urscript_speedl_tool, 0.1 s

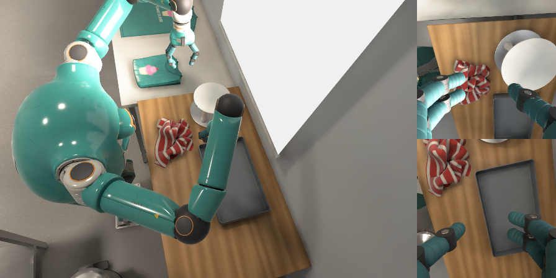R 113 757 415, 0 99 15, 99 -2 11, 52, tips 0 -35 145, 12 34 147, -12 33 146. L -19 764 757, 4 99 -13, 99 -2 16, 52, tips 0 35 145, 12 -34 146, -12 -34 147. Base. Camera 1059, 10 87 48, 99 -11 0

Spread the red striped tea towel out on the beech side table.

speedl(in_tool([0.007, 0.009, -0.026, 0.05, -0.02, 0.01]), a=5) # right
rq_move(150) # right
set_thumb([0.000, 0.000, 0.000]) # right
set_index([0.000, 0.000, 0.000]) # right
set_middle([0.000, 0.000, 0.000]) # right
speedl(in_tool([-0.002, 0.007, -0.032, 0.04, -0.02, -0.01]), a=5) # left
rq_move(150) # left
set_thumb([0.000, 0.000, 0.000]) # left
set_index([0.000, 0.000, 0.000]) # left
set_middle([0.000, 0.000, 0.000]) # left
set_base([0.000, 0.000, 0.00])
